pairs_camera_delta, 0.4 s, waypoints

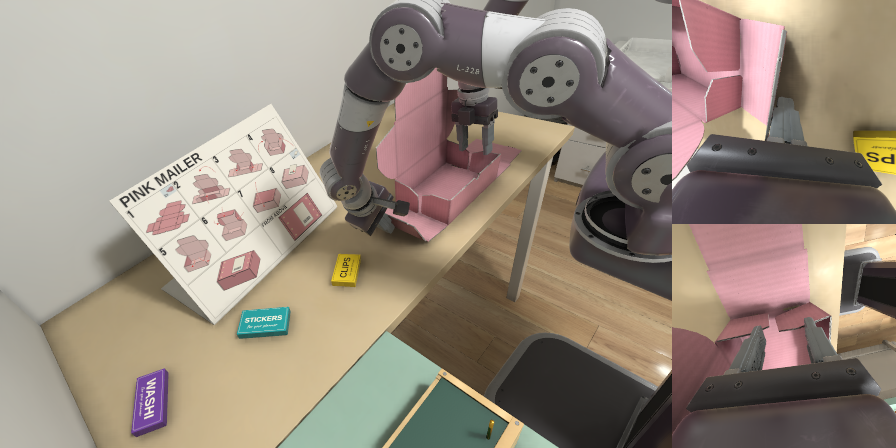R 354 -196 974, 24 79 56, 68 28 -68, 55. L 113 5 861, 47 39 79, -52 85 -11, 0. Base. Camera 605, -15 -76 -64

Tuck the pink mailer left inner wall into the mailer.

R: position x=+4 y=+9 z=+7 rotation rx=-0.1 ry=-0.8 rz=+0.1 grip=+2 | L: position x=+10 y=-34 z=-6 rotation rx=-9.7 ry=-9.9 rz=+11.3 | base forward=+0 left=+0 turn_left=+0.0
